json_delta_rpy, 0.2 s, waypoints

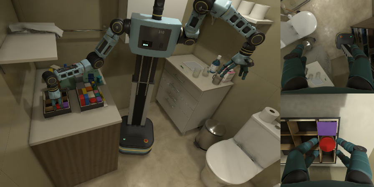R 335 -605 78, -1 -1 -100, 89 45 -1, 44, tips 19 -30 131, 19 30 131, -19 30 131, -19 -30 131. L 326 464 459, 0 0 -100, 0 -100 0, 112, tips 19 66 131, 19 -66 131, -19 -66 131, -19 66 131. Base. Camera 1070 -127 863, -77 8 -64, -1 99 13

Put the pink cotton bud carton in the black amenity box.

{"right": {"position": {"x": -19.9, "y": 5.6, "z": 27.0}, "rotation": {"roll": 0.0, "pitch": 0.1, "yaw": -2.5}, "thumb": {"thumb_x": 0.0, "thumb_y": 0.2, "thumb_z": 0.3}, "index": {"index_x": 0.0, "index_y": 0.2, "index_z": 0.0}, "middle": {"middle_x": 0.0, "middle_y": 0.2, "middle_z": 0.0}, "ring": {"ring_x": 0.0, "ring_y": -0.2, "ring_z": 0.0}}, "left": {"position": {"x": -0.2, "y": 0.1, "z": 0.1}}}
